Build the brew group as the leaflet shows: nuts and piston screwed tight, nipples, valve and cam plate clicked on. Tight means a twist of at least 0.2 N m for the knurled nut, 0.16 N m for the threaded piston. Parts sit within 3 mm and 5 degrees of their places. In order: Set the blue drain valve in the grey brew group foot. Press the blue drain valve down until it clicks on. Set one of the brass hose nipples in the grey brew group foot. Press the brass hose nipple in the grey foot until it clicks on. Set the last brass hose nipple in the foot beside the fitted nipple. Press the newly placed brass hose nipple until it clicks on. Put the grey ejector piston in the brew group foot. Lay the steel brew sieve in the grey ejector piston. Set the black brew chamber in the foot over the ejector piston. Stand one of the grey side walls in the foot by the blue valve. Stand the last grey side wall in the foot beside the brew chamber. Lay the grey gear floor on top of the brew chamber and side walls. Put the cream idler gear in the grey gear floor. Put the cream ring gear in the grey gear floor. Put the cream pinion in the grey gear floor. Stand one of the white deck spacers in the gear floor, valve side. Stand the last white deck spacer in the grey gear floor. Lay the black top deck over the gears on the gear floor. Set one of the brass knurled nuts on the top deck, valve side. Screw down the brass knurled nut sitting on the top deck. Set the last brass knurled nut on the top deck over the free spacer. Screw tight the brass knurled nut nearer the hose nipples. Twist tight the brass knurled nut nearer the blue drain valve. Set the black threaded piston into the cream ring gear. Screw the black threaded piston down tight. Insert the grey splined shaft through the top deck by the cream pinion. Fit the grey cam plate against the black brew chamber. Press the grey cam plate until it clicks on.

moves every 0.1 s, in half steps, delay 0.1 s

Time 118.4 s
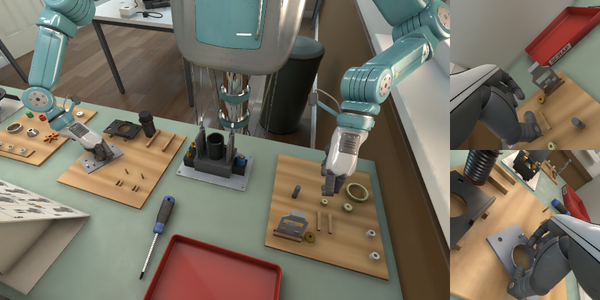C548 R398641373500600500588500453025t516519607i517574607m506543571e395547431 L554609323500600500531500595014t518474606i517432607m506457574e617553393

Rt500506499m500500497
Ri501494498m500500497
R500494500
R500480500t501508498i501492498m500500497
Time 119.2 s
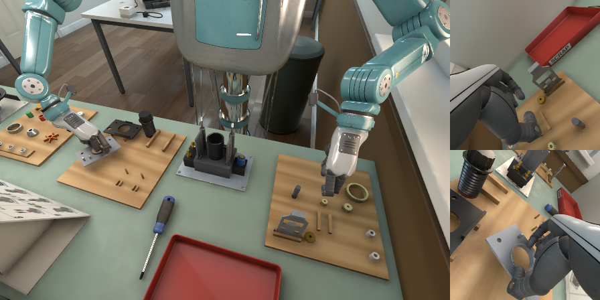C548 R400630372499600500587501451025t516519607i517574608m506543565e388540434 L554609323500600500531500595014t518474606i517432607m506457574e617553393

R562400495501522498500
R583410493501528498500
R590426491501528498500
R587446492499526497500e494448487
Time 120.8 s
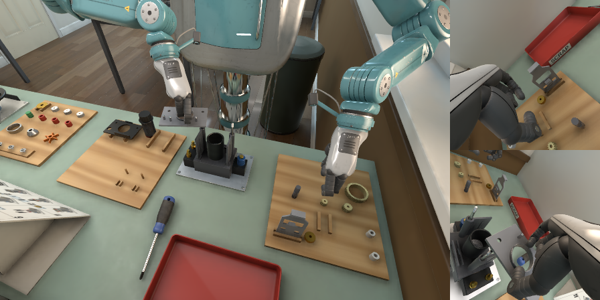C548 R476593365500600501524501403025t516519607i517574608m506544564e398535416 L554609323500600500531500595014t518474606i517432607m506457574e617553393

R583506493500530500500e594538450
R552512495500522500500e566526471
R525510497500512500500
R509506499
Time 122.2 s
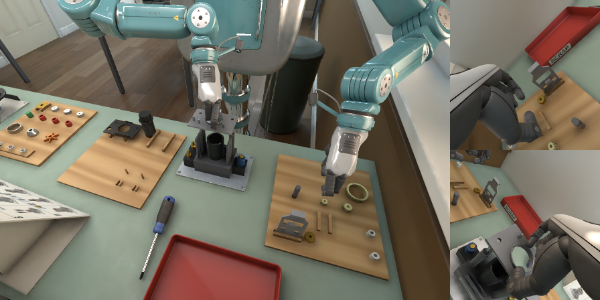C548 R491597364501600498501498400025t516519607i517574608m506544564e418545405 L554609323500600500531500595014t518474606i517432607m506457574e617553393

R500506500501502498500
R500514500
R500514500
R500512500502500501500
hold
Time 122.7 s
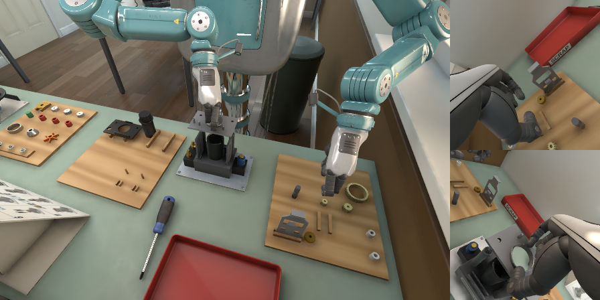C548 R491599364502600498501498400025t516519607i517574608m506544564e418546406 L554609323500600500531500595014t518474606i517432607m506457574e617553393

R500502500
hold
hold
R500516500
R500534500
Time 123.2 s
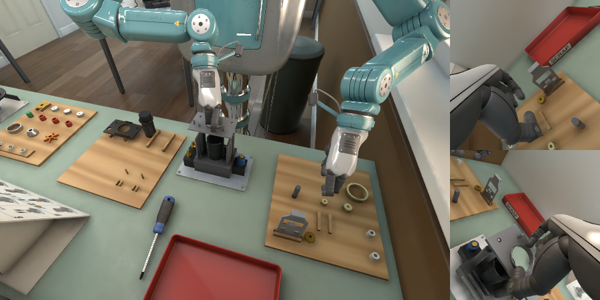C548 R491600364501600499501499400025t516519607i517574608m506544564e418546406 L554609323500600500531500595014t518474606i517432607m506457574e617553393

R500542500
R500538500
R500522500
R499508502
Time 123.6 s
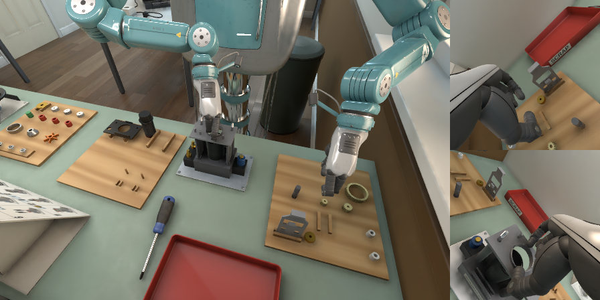C548 R491608364501600499500499400025t516519607i517574608m506544564e419550408 L554609323500600500531500595014t518474606i517432607m506457574e617553393

hold
R500500500
Rt501506499i501494498m500501499
Rt500502500i500498500m500500499
Rt500499500i500501500m500499500
Ri500502500m500499501
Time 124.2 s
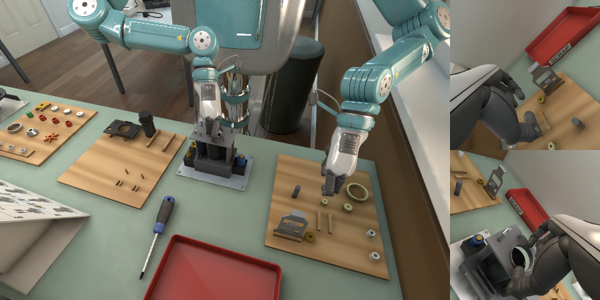C548 R491608364501600499500499400026t517519607i517574608m506545563e419550409 L554609323500600500531500595014t518474606i517432607m506457574e617553393

Rt499498500i500503500
Rt499495503i499506502m500500503
Rt499496502m500500506
Ri499503501m500500506
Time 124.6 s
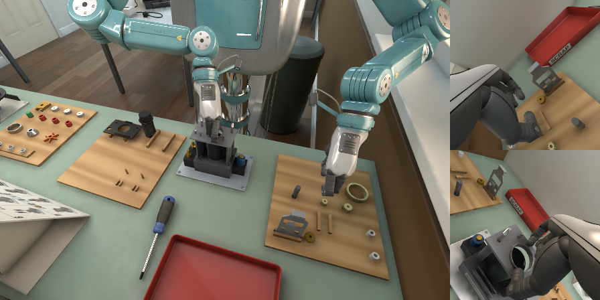C548 R491608364501600499501499400031t516515609i516578609m506544565e419550409 L554609323500600500531500595014t518474606i517432607m506457574e617553393

Rm500500506
Rm500500505
R500496500
R500484500e497488492
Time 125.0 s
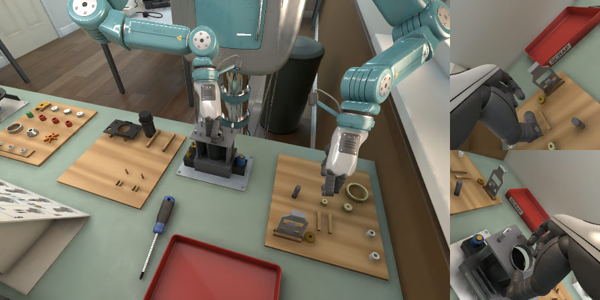C548 R491608364501600499501499400033t515514609i516580609m506544573e419550409 L554609323500600500531500595014t518474606i517432607m506457574e617553393

R500470500m500500501e496482490
R496452500e491476490
R487440499t500497503i500502504e482472491
R461450495t500493510i500508513e462468502
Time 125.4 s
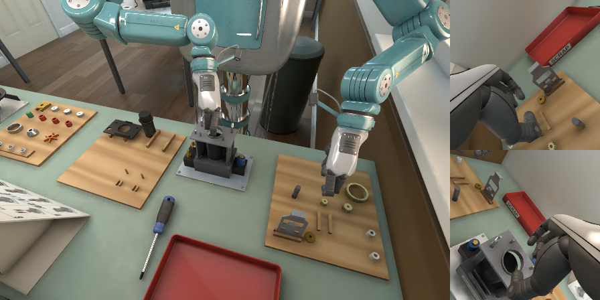C548 R491600364502600499501499400033t515514609i515580610m506544574e418547407 L554609323500600500531500595014t518474606i517432607m506457574e617552393

R430470491t500489514i500513515
R403494489t499487511i500509510
R386516488501500503500t500491505i500507503
R382530489t501496502e425476562
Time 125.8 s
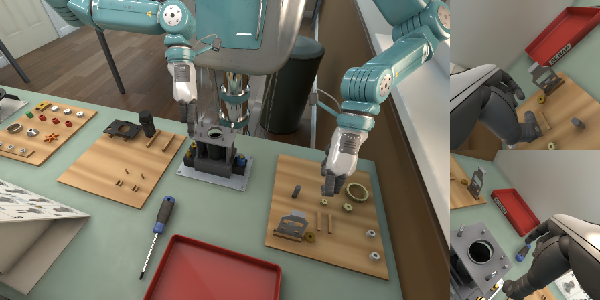C548 R471596361501600499501499400055t515499624i515594625m506544574e402540414 L554609323500600500531500595014t518474606i517432607m506457574e617553393

R384538488t501498501i500502500e437476561
R395544488t500499500
R409546489502500501500
R440540493
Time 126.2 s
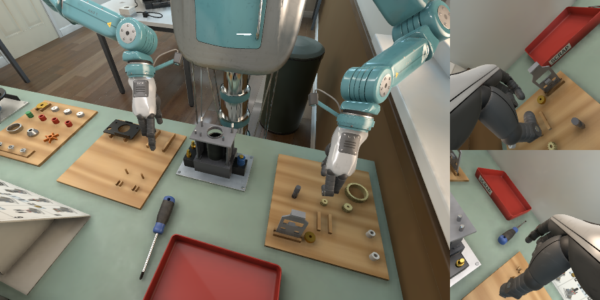C548 R451604359500600500501500400057t516498625i515596625m506544574e393537424 L554609323500600500531500595014t518474606i517432607m506457574e617552393

R469528496
R487516499499500502500
hold
hold
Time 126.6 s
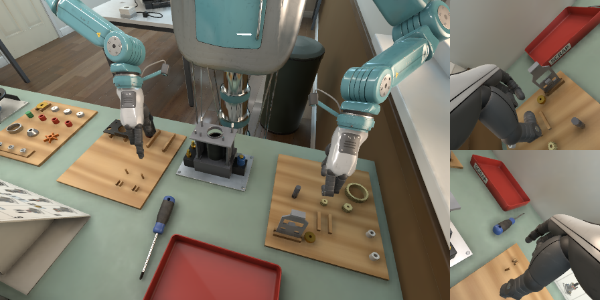C548 R444609359500600500501500400057t515498624i515596625m506544574e391537428 L554609323500600500531500595014t518474606i517432607m506457574e617552393

hold
B499500499
B495499489
B486497472
B477496456
